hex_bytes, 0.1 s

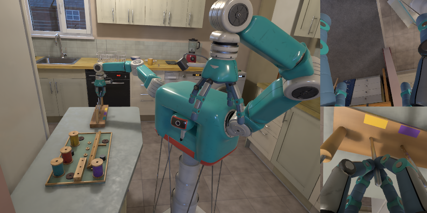R -425 558 1457, -1 100 -7, -34 -7 -94, 1, tips 0 -6 122, 10 0 123, 0 9 123, -5 0 122. L 144 199 464, 0 100 0, -64 0 77, 126, tips 0 73 123, 73 0 123, 0 -73 123, -73 0 123. Base. Camera 703, 2 39 92, 100 -5 0

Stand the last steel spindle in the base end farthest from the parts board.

7FB804838800800800FFF800800800800800800800800800800800800800800800800800800000800800800800800800800800800800800800800800800
